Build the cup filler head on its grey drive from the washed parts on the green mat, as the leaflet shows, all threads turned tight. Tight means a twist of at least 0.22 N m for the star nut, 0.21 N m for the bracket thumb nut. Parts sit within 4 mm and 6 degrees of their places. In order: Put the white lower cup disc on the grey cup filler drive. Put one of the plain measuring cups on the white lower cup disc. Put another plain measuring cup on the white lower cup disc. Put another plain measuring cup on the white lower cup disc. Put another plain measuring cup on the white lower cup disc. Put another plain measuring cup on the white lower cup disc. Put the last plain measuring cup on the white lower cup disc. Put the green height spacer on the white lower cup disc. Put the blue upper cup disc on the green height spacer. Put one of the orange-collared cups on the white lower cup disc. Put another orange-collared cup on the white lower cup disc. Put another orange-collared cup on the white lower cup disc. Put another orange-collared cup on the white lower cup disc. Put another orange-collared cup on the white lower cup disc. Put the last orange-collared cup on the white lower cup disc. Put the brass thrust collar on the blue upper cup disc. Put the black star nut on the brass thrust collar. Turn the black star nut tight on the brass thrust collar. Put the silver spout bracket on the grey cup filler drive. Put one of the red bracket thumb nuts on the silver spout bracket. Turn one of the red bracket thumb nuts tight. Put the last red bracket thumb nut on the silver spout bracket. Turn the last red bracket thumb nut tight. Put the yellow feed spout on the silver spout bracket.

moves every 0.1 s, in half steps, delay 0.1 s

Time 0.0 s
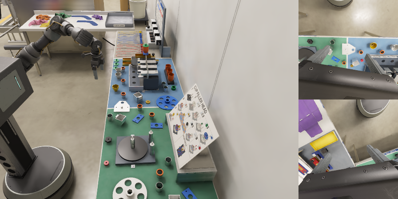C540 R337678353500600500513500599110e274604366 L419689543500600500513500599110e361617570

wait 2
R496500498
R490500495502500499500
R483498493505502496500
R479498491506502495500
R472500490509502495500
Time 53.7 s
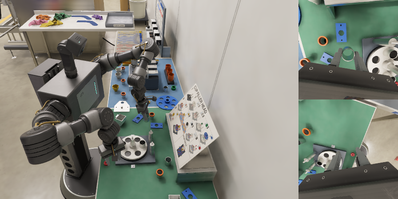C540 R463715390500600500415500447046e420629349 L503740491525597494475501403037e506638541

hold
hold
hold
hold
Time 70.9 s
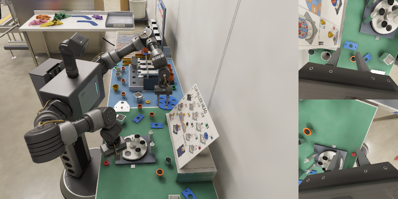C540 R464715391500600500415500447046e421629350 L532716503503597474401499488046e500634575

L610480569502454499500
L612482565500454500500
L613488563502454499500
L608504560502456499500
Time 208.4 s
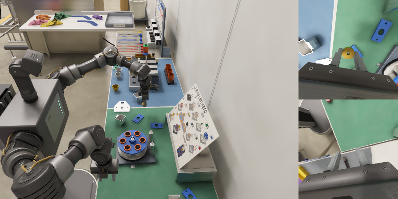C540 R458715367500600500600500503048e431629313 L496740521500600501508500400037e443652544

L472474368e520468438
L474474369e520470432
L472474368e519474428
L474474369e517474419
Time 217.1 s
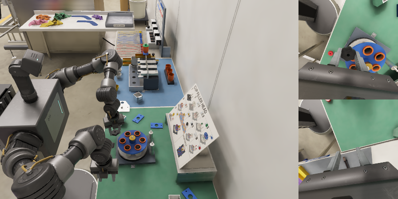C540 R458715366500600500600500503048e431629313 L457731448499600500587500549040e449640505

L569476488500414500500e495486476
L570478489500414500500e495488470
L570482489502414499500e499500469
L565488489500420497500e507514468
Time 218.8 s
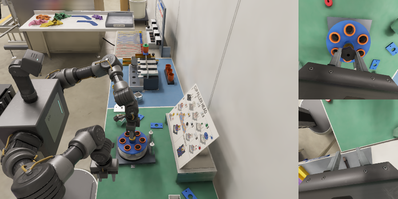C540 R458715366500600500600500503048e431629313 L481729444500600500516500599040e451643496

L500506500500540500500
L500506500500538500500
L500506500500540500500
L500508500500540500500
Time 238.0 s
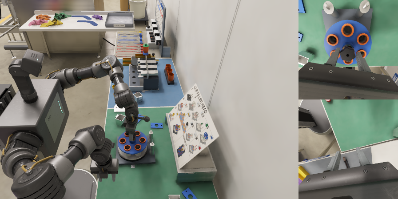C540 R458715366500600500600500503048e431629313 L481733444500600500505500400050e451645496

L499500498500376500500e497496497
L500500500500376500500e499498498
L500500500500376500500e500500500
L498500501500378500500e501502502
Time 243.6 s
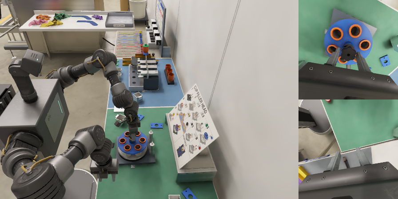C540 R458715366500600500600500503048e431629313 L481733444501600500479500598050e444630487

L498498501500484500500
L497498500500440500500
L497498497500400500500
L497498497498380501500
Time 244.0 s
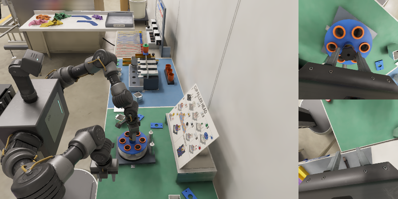C540 R458715366500600500600500503048e431629313 L481733444501600500444500583050e445632489

L499500498498378501500
L500500500500374500500
L500500500500374500500
L500500500500374500500
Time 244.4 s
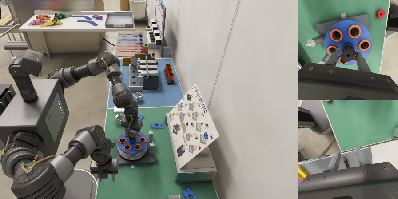C540 R458715367500600500600500503048e431629313 L481732444500600500401500511050e448638493

L498500501500376500500
L500500500500378500500
L500500500500376500500
L500500500500376500500e505514503
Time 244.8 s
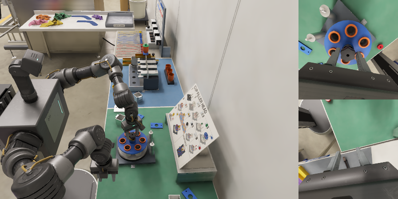C540 R458715367500600500600500503048e431629313 L481732444500600500427500431050e451644495

L500500500500376500500e502504499
L498500501500376500500e500498497
L498500501500376500500e502502499
L500500500500376500500e499498498
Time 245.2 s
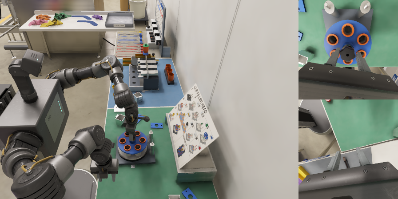C540 R458715366500600500600500503048e431629313 L481732444500600500506500400050e451644495

L500500500500376500500e500502500
L500500500500374500500e499498498
L500500500500374500500e500500500
L500500500500376500500e500500500
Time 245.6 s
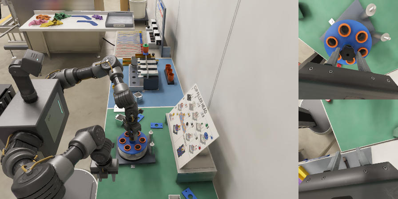C540 R458715366500600500600500503048e431629313 L481733444500600500581500441050e451644495

L498500501500378500500e500498500
L498500501500376500500e500500500
L500498500500376500500e499498498
L500500500500376500500e501504502
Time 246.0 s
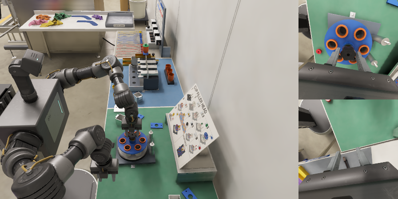C540 R458715367500600500600500503048e431629313 L481733444500600500597500524050e451644495

L500500500500392500460e500500500
L500500500500434500460
L500498500500474500460
L500500500500496500460
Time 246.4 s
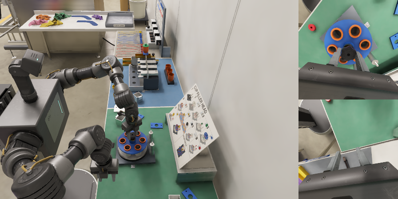C540 R458715367500600500600500503048e431629313 L481733444500600501573499569040e451645495

L499500498498502501490
L499500498498502501490
L499500498498516501490e496490498
L499500498498558501500
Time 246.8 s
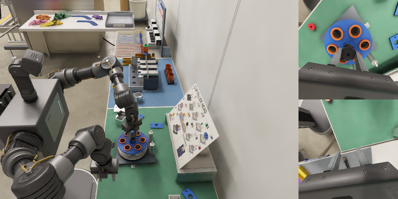C540 R458715367500600500600500503048e431629313 L481733444500600500574500568040e451645495

L499500498498600501500
L499500498500620500500
L500500500500624500500e487470488
L500500500500622500500
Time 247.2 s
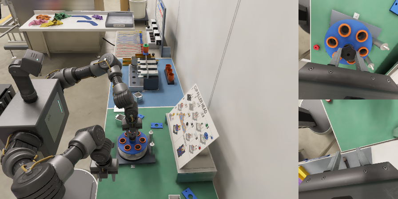C540 R458715367500600500600500503048e431629313 L481733444500600500600500495040e449639493

L500500500500624500500
L502500499500624500500e484472482
L503498500500624500500
L503498500500626500500e491486489
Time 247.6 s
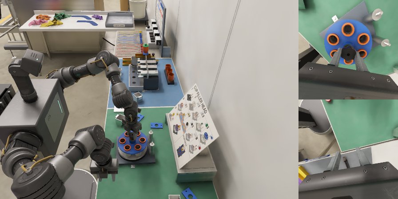C540 R458715367500600500600500503048e431629313 L480733444500600500561500421040e446633490

L503498500500624500500e497498497
L504498499500624500500e500502497
L503498497500624500500e500500494
L503498497500622500500e500500494
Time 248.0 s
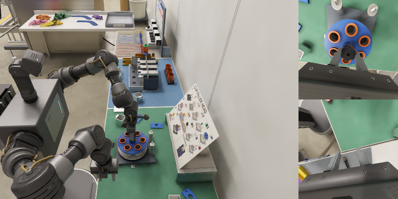C540 R458715367500600500600500503048e431630313 L480733444500600500488500401040e445633490

L505498496500622500500e498498494
L505498496500624500500e499498496
L503498495500624500500e500502497
L503498495500624500500e500502497
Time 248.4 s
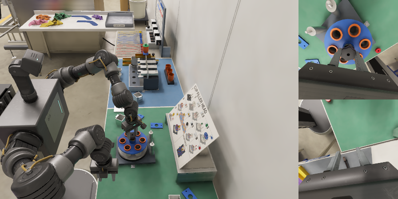C540 R458715367500600500600500503048e431629313 L480733445500600500417500445040e445633489

L503498495500624500500e499500496
L500498494500626500500e500500497
L500498494500618500500e500500497
L500498494500596500500e502502499
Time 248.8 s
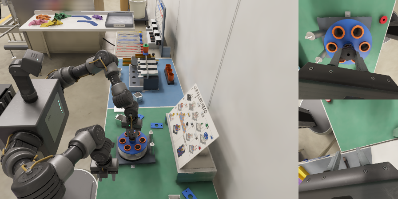C540 R458715367500600500600500503048e431629313 L481733445500600500407500536040e445633489

L500498494500574500500
L499498493500564500500
L499498493500556500500
L498498494500542500500
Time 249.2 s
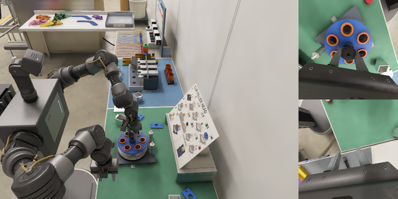C540 R458715367500600500600500503048e431629313 L481733445500600500433500575040e445632488

L498498494500528500500
L498498494500522500500
L498498494500522500500
L498498494500522500500
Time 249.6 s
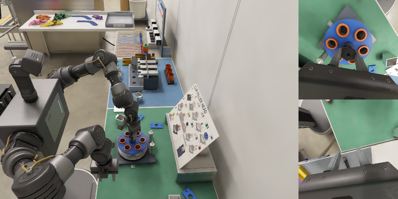C540 R458715367500600500600500503048e431629313 L481733445500600500447500585040e444631487

L498498494500522500500
L498498494500522500500
L498498494500522500500
L498498494500522500500
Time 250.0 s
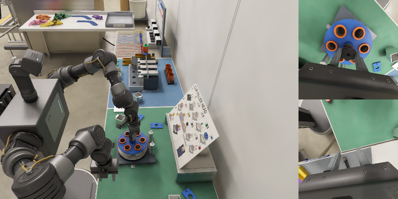C540 R458715367500600500600500503048e431629313 L481733444500600500460500591040e443630487

L498498494500520500500
L499498496500520500500
L499500498500494500500
hold
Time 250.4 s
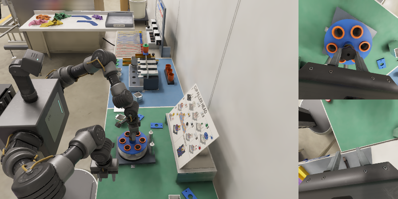C540 R458715367500600500600500503048e431629313 L481733444500600500468500595040e443630486

hold
hold
hold
L497498497500504500500
L497496497500510500500
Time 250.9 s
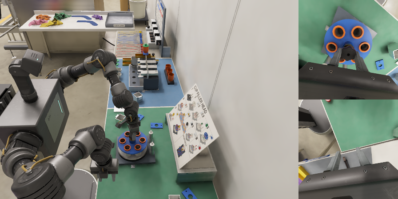C540 R458715367500600500600500503048e431629313 L481733444500600500465500594040e443630486

L497496497500512500500
hold
hold
L499498498500500500500
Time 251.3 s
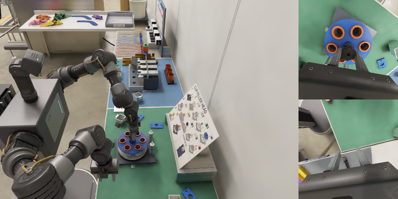C540 R458715367500600500600500503048e431629313 L481733444500600500469500595040e443629486

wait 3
L499498498500500500510
L499498498500500500509
hold
hold
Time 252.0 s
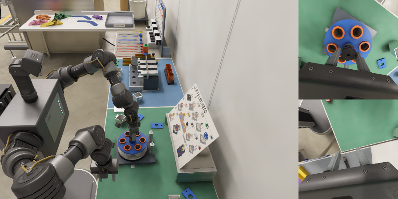C540 R458715366500600500600500503048e431629313 L481733444500600500469500595049e443629486

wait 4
L498500501
hold
L500500503
hold
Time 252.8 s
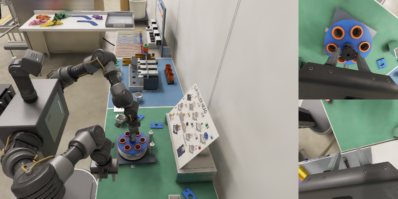C540 R458715366500600500600500503048e431629313 L481733444500600500469500595049e443629486

hold
hold
L497472503500498500500
L494448508500492500500
L484446540497464503500
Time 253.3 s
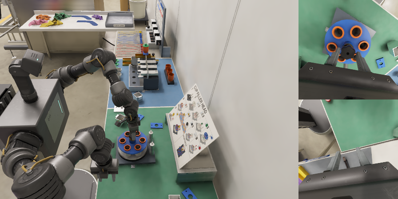C540 R458715366500600500600500503048e431629313 L481729445500600500468500595049e442628487

L473464576497434505488
L470484600495416507500
L470500606495412507500
L470506606492412507500
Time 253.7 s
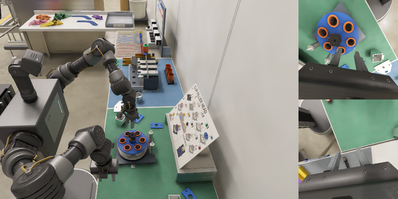C540 R458715367500600500600500503048e431629313 L476723460498600497430501571037e440623503

L469506601493412504500e484526641
L469506601493410504500
L470506603493412504500
L473508603491412502500
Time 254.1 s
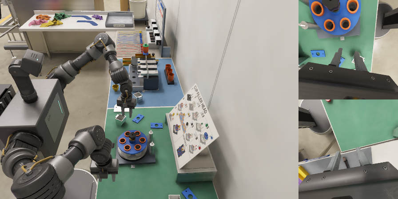C540 R458715367500600500600500503048e431629313 L469725483499599489400500508037e435629537

L472508601492410499500
L472510601493410498500e439542616
L473512603495410497500
L473514603495412497500
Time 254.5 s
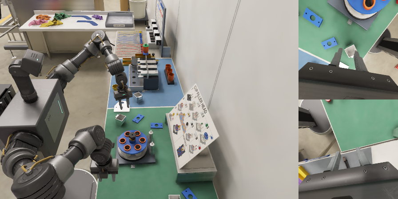C540 R458715367500600500600500503048e431630313 L463727504509599486415500448037e422636561

L474516605493412495500e426544588
L473516606495412494500e426552580
L473520606498412494500
L473526606499412493500
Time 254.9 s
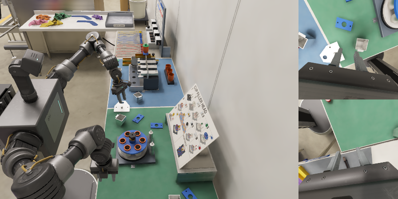C540 R458715367500600500600500503048e431629313 L458730526520597491461500408037e407646578

L475538599499418493500
L481570570500440494500
L489598536500468497500
L498594513e514562509
